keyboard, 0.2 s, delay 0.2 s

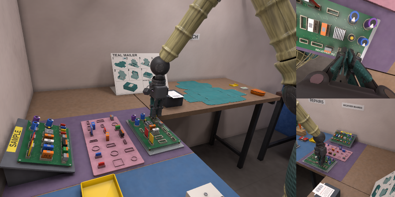R 63 389 802, 0 100 0, -42 0 91, 4. Base. Camera 448, 2 37 93, 100 -6 0

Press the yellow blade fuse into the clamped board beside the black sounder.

> f2 w1 x4
